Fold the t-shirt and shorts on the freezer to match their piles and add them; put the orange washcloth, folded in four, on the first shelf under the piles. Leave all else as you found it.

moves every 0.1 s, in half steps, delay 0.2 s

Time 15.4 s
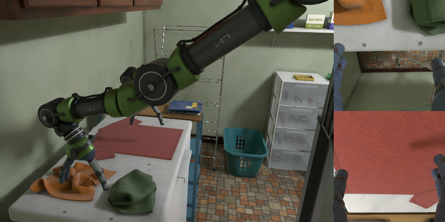C521 R477634564500599513400499503126t500425646i512574647m488574647e535548525 L436631436500600500595500470126t500575645i512426647m488426647e496543415

R538500557513466496500
R551488563509468494500
R562478567507472493500
R570472570505472493500
R574470571505474493500
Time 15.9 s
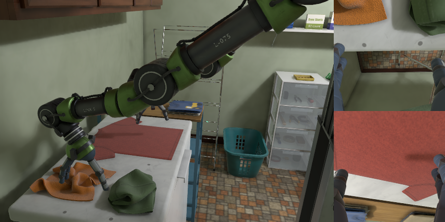C521 R485634578498598521402503478126t500425646i512574647m488574647e544556524 L436631436500600500595500470126t500575645i512426647m488426647e496543415

R575470573503472493500
R573470573505474493500
R570470572505472491500
R570470572505472491500
R570470572505472491500
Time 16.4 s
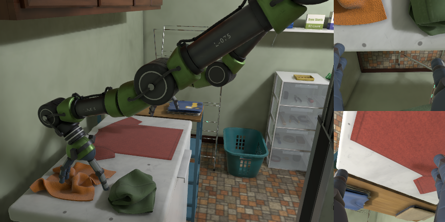C521 R502627595499597523410509457126t500425646i512574647m488574647e557564525 L436631436500600500595500470126t500575645i512426647m488426647e496543415

R572468571505474491500
R573464563503480491500
R576456557503484491500
R577450550501490492500
R577446548500492490500
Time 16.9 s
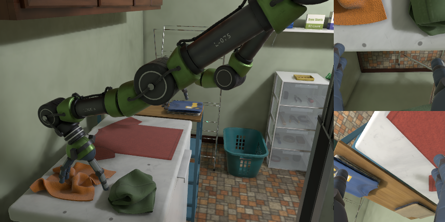C521 R516621609501597524419515443126t500425646i512574647m488574647e566567527 L436631436500600500595500470126t500575645i512426647m488426647e496543415

R576444546500494490500
R576444544500492490500
R578444544500492490500
R578446546500492490500
R578446546500494490500
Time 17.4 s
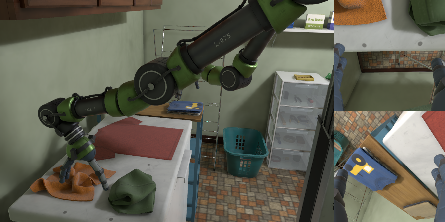C521 R535608621507597524424521438126t500425646i512574647m488574647e572569529 L436631436500600500595500470126t500575645i512426647m488426647e496543415

R576446544500494490500
R565452538501494492500
R549464528501496494500
R529478516
R515490504502500498500
